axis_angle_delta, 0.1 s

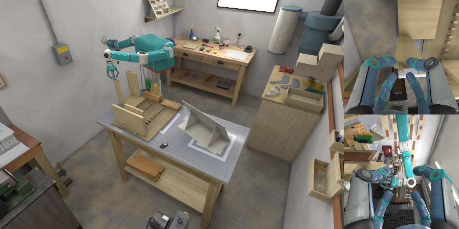R 351 -192 1409, 0 100 0, 71 0 71, 56, tips 0 -34 123, 35 0 123, 0 35 123, -35 0 123. L 568 132 1261, -2 7 -100, -88 48 6, 28, tips 0 21 123, 22 0 123, 0 -21 123, -20 0 123. Base. Camera 1235 1665 2123, -52 -57 -63, -74 67 0

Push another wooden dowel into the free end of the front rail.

right position: 0.0 0.0 0.0; gripper: 5.6; thumb: 0.0 0.1 0.0; index: 0.0 0.0 0.0; middle: 0.0 -0.1 0.0; ring: 0.0 0.0 0.0
left position: 0.0 0.0 0.0; gripper: 3.4; thumb: 0.0 0.4 0.0; index: 0.3 0.0 0.0; middle: 0.0 -0.3 0.0; ring: -0.4 0.0 0.0
base: 0.0 0.0 0.0
